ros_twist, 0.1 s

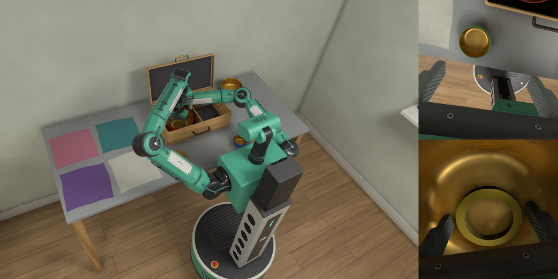R 651 125 836, 0 0 -100, -70 -71 0, 97. L 447 227 1175, 0 0 -100, 0 -100 0, 110. Base. Camera -589 790 2293, 53 -40 -75, -50 -86 11

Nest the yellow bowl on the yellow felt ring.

right_twist: {linear: {x: 0.003, y: -0.003, z: 0.030}, angular: {x: 0.00, y: 0.00, z: 0.00}}
right_gripper: {position: 0.097}
left_twist: {linear: {x: 0.000, y: 0.000, z: 0.000}, angular: {x: 0.00, y: 0.00, z: 0.00}}
left_gripper: {position: 0.110}
cmd_vel: {linear: {x: 0.000, y: 0.000}, angular: {z: 0.00}}
